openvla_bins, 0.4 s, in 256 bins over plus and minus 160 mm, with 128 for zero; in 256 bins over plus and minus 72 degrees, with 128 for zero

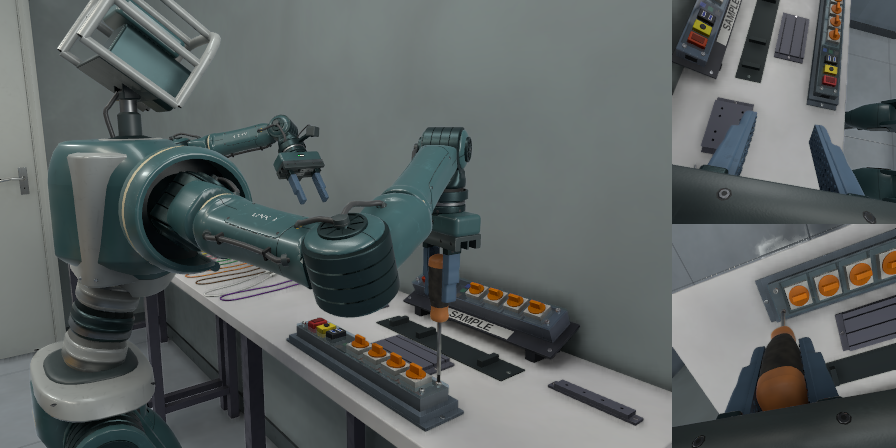R 155 98 781, 1 98 19, -48 -17 86, 29. L -54 -64 1241, 38 83 -40, -83 11 -55, 50. Base. Camera 1288, -1 -98 -18

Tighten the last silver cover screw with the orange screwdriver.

129 128 129 129 189 139 0 128 128 128 128 128 128 117 128 128 128
